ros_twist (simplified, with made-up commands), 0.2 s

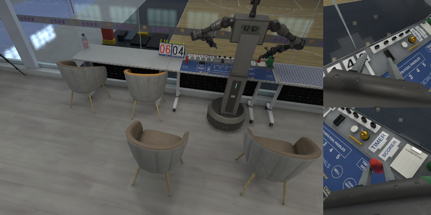R 336 -299 899, 39 47 -79, 77 -64 0, 31. L 420 311 961, 52 -47 -71, -67 -75 1, 56. Base. Camera -2401 427 2269, 72 17 -67, 22 -97 0

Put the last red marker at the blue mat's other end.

right_twist: {linear: {x: -0.068, y: -0.226, z: -0.010}, angular: {x: 0.00, y: 0.00, z: 0.00}}
right_gripper: {position: 0.020}
left_twist: {linear: {x: 0.000, y: 0.000, z: 0.000}, angular: {x: 0.00, y: 0.00, z: 0.00}}
left_gripper: {position: 0.056}
cmd_vel: {linear: {x: 0.000, y: 0.000}, angular: {z: 0.00}}
